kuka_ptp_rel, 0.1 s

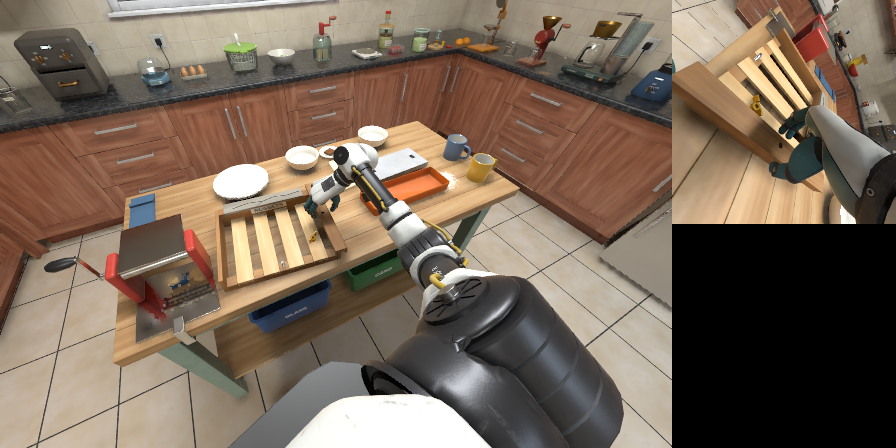R joints 26 39 81 68 -85 -76, 517 -410 76, 23 -9 -97, 36 93 0, 47, tips 15 16 125, 23 78 125, 6 78 126, -10 40 66, -22 39 59. Torso joints 454. Base. Head -41 48. Camera 51 -58 656, 51 -44 -74, -66 -75 0

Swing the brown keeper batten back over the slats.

PTP_REL {A1 0.04, A2 -0.11, A3 -0.18, A4 -0.10, A5 0.05, A6 -0.14}
GRIP(34.6)
